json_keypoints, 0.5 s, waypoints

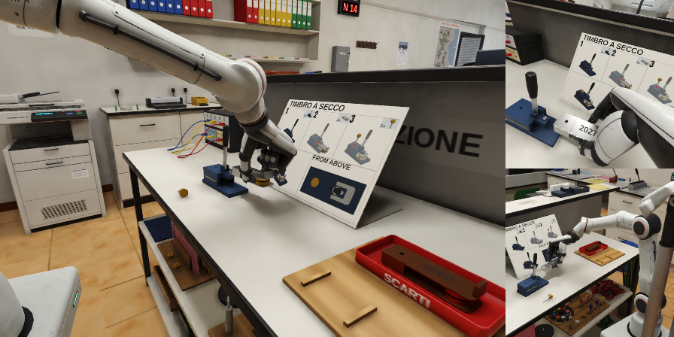R 632 168 88, -12 37 -92, 96 29 -1, 16, tips 21 40 176, 22 90 177, 10 64 89, -14 60 80, -31 59 72. Base. Camera 363 -492 323, 35 89 -29, 93 -37 -1
{"arm": {"points": [647.0, 124.4, 198.4, 615.3, 163.2, 88.0, 649.3, 173.3, 87.5], "thumb": [21.3, 40.0, 176.1], "index": [21.6, 90.0, 177.4], "middle": [9.7, 63.7, 89.1], "ring": [-14.1, 60.1, 79.6], "little": [-31.2, 59.4, 72.5]}, "base": [0.0, 0.0, 0.000]}

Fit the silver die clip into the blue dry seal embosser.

{"arm": {"points": [644.8, 137.4, 158.5, 621.2, 180.0, 48.4, 640.9, 185.8, 48.3], "thumb": [23.3, 63.2, 169.7], "index": [25.2, 68.6, 170.9], "middle": [9.6, 63.1, 89.7], "ring": [-14.4, 59.5, 79.8], "little": [-30.7, 59.4, 72.5]}, "base": [0.1, -0.1, 0.000]}
